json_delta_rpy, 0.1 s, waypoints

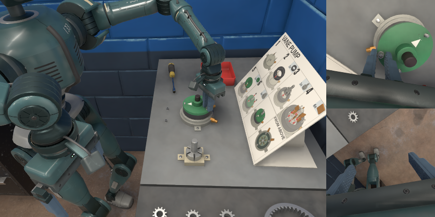R 385 -287 245, 0 0 -100, 0 -100 0, 110. L 529 207 79, 0 -1 -100, -76 65 -1, 17. Base. Camera 639 -440 636, -31 69 -66, 93 37 -6

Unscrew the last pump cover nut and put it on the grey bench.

{"right": {"position": {"x": 0.0, "y": 0.0, "z": -0.4}}, "left": {"position": {"x": 0.1, "y": 0.1, "z": 0.1}, "rotation": {"roll": 0.2, "pitch": -0.4, "yaw": -41.1}}, "base": {"forward": 0.2, "left": 0.8, "turn_left": 0.0}}
